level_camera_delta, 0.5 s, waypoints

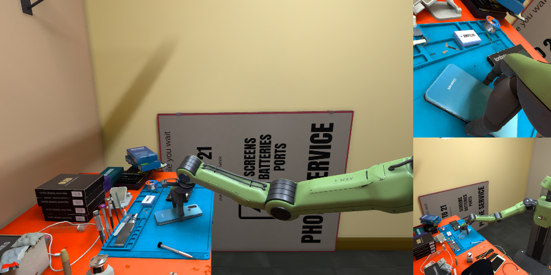R -114 472 778, -2 100 -4, -37 3 93, 49, tips 15 4 125, 15 91 125, 6 44 71, -10 40 63. Camera 491, 0 25 97, 100 2 0

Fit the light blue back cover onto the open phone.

R498503497500500500496t499503500i500497500m500500501r500500500
